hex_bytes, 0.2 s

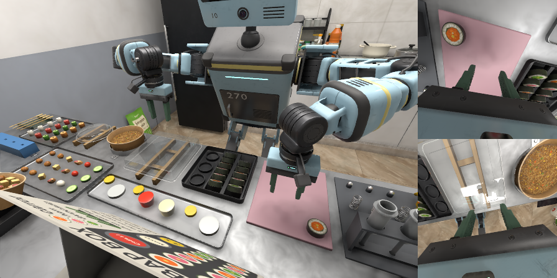R -198 320 670, 0 100 -1, -92 0 40, 56. L 185 408 365, 2 100 6, -92 0 39, 53. Base. Camera 1273, -3 54 84, 100 5 0

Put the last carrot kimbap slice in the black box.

8008008008008008007E59666228138036E67FC83F800800800
